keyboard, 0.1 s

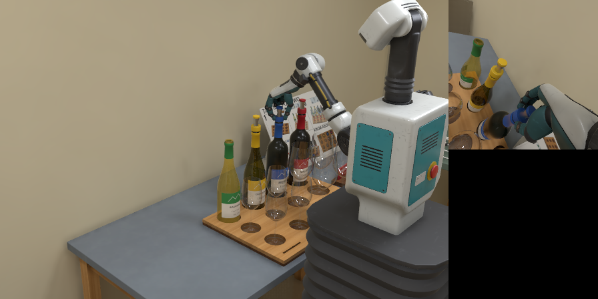R 199 660 1867, -1 100 1, -97 -1 23, 23, tips 14 26 124, 24 63 125, 6 66 125, -10 43 56, -22 41 51. Base. Camera 989, 0 39 92, 100 0 0

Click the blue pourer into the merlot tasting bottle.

> f3 x15
